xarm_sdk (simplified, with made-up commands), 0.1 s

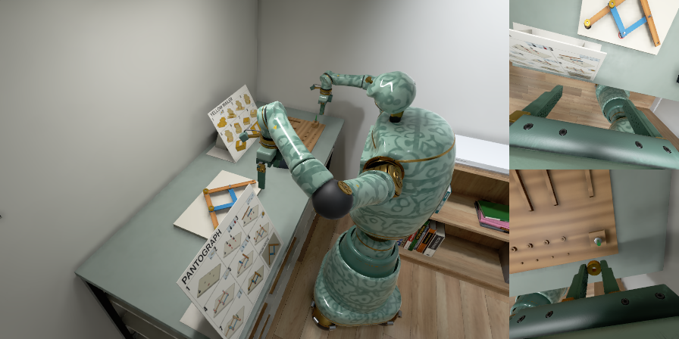R 458 -591 130, 1 -1 -100, 3 -100 1, 24. L 417 342 345, 0 0 -100, 0 -100 0, 110. Base. Camera 158 1006 937, 33 -70 -63, -90 -43 1
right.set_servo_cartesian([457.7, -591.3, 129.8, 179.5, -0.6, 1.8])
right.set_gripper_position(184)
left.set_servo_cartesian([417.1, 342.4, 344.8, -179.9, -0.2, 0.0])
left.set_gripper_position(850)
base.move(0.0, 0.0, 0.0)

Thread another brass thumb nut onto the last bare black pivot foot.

right.set_servo_cartesian([462.5, -547.5, 176.6, 180.0, -0.2, 5.2])
right.set_gripper_position(0)
left.set_servo_cartesian([417.1, 342.6, 344.8, -180.0, -0.2, 0.0])
base.move(0.0, -0.1, 0.0)
